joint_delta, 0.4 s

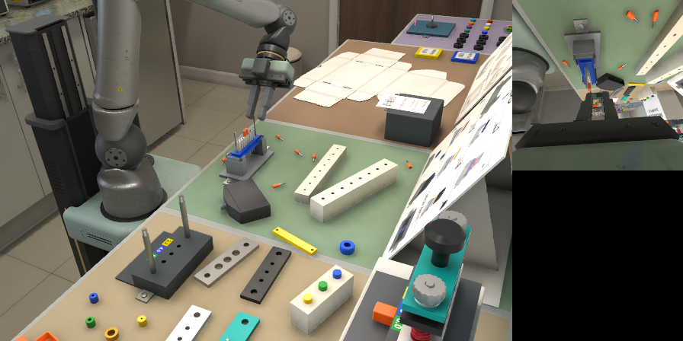R joints -28 6 21 115 -32 95 145, 326 138 123, 5 -71 -71, 100 3 3, 18. Torso joints 352. Camera 824 -751 623, -42 73 -54, 88 46 -6

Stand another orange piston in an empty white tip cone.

R489607504411416463432500
